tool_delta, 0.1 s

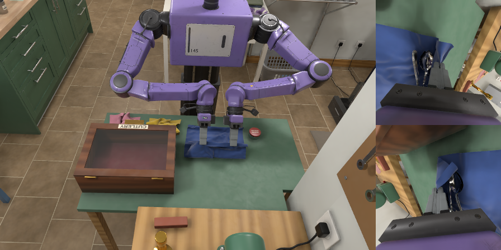R 97 858 700, 0 79 -61, 0 61 79, 2. L 224 858 697, -1 79 -61, 0 -61 -79, 2. Base. Camera 931, 3 73 68, 100 -4 0

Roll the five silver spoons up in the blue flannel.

R500500500500500500501 L500500500500500500502 B500500500
